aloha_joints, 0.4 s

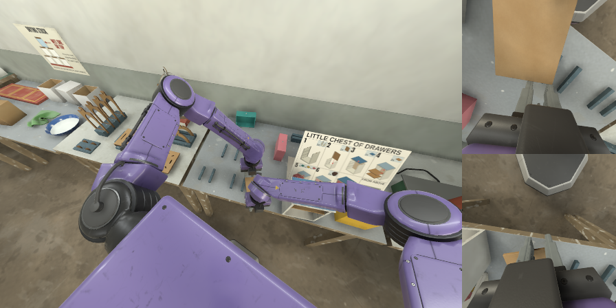R joints 90 -1 58 97 67 69 42, 338 67 78, -2 -1 -100, -62 78 0, 24. L joints 103 30 41 101 -72 -54 -62, 466 169 81, 2 1 -100, -62 78 0, 24. Torso joints 827. Base. Camera 110 40 773, 48 32 -81, 55 -83 0
[1.798, 0.517, 0.710, 1.761, -1.255, -0.947, -1.084, 0.25, 1.563, -0.020, 1.014, 1.691, 1.174, 1.209, 0.726, 0.25, 0.827, 0.000, 0.000, 0.000]

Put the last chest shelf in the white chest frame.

[1.853, 0.414, 0.656, 1.943, -1.373, -0.857, -0.581, 0.25, 1.642, 0.136, 0.920, 1.958, 1.075, 1.115, 0.637, 0.25, 0.827, 0.000, 0.000, 0.000]
